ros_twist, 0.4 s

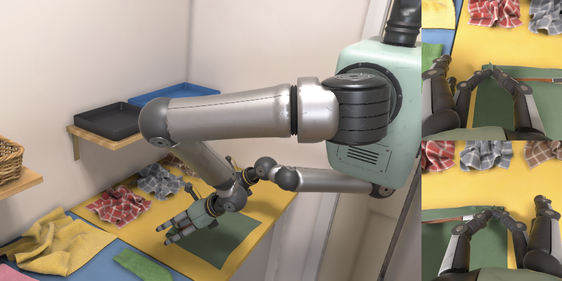R 502 -104 861, 72 -1 -69, -1 -100 1, 0, tips 0 -8 145, 23 81 144, 0 6 148, -23 85 142. L 501 113 861, 73 0 -69, 0 -100 0, 0, tips 0 11 146, 23 -77 145, 0 -6 147, -23 -78 145. Base. Camera -24 854 1549, 47 -79 -41, -84 -54 8

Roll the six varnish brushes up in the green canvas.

right_twist: {linear: {x: -0.021, y: -0.002, z: -0.056}, angular: {x: -0.01, y: -0.19, z: 0.00}}
right_gripper: {position: 0.001}
right_thumb: {thumb_x: 0.000, thumb_y: 0.000, thumb_z: 0.000}
right_index: {index_x: 0.000, index_y: 0.000, index_z: 0.000}
right_middle: {middle_x: 0.000, middle_y: 0.000, middle_z: 0.000}
right_ring: {ring_x: 0.000, ring_y: 0.000, ring_z: 0.000}
left_twist: {linear: {x: -0.022, y: -0.002, z: -0.055}, angular: {x: 0.01, y: -0.19, z: 0.00}}
left_gripper: {position: 0.000}
left_thumb: {thumb_x: 0.000, thumb_y: 0.000, thumb_z: 0.000}
left_index: {index_x: 0.000, index_y: 0.000, index_z: 0.000}
left_middle: {middle_x: 0.000, middle_y: 0.000, middle_z: 0.000}
left_ring: {ring_x: 0.000, ring_y: 0.000, ring_z: 0.000}
cmd_vel: {linear: {x: 0.000, y: 0.000}, angular: {z: 0.000}}
